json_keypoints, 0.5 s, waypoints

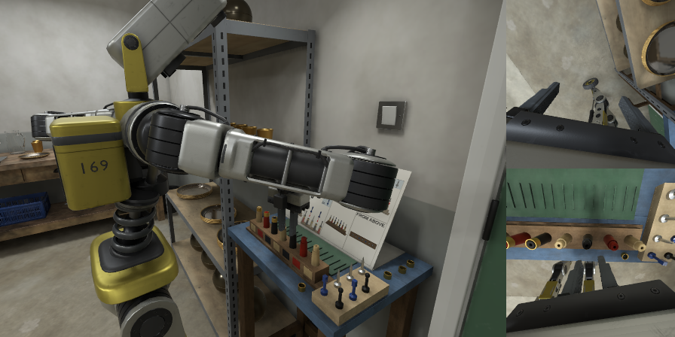R 364 -141 113, 0 0 -100, 19 -98 0, 28. L 120 471 144, 0 0 -100, 78 -63 0, 110. Base. Camera -79 -628 482, 54 80 -28, 83 -56 -2
{"right": {"points": [364.7, -141.2, 233.2, 359.7, -117.5, 113.3, 368.8, -164.2, 113.1]}, "left": {"points": [120.1, 470.4, 263.8, 170.4, 429.9, 143.5, 68.9, 511.2, 144.1]}, "base": [0.0, 0.0, 0.000]}

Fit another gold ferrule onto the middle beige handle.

{"right": {"points": [327.7, -242.7, 157.8, 322.6, -219.6, 37.8, 332.0, -266.2, 37.8]}, "left": {"points": [120.1, 470.4, 263.8, 170.3, 430.0, 143.5, 68.8, 511.3, 144.1]}, "base": [-0.1, 0.0, 0.000]}
